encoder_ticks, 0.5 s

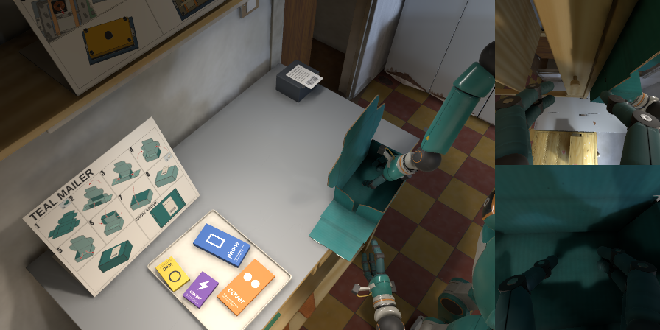R joints 134 24 -133 112 59 -45 -143, 493 -41 863, 54 -4 -84, 5 -100 8, 58, tips 0 -38 146, 12 37 146, -12 37 147. L joints 7 55 -46 107 -143 -28 -6, 364 145 778, 69 -72 -1, 0 -2 100, 69, tips 0 44 145, 12 -43 146, -12 -42 146. Torso joints 456. Base. Camera 249 835 2008, 40 -45 -80, -76 -65 -1
3569,2322,537,3327,2722,1539,425,58,0,-38,146,12,37,146,-12,37,147,2126,2671,1524,3269,419,1731,1980,69,0,44,145,12,-43,146,-12,-42,146,456,0,0,2048

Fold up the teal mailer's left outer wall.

3558,2310,533,3313,2730,1540,420,66,0,-46,147,12,38,146,-12,37,148,2212,2668,1508,3213,433,1742,2026,69,0,43,145,12,-42,146,-12,-42,146,455,0,0,2048
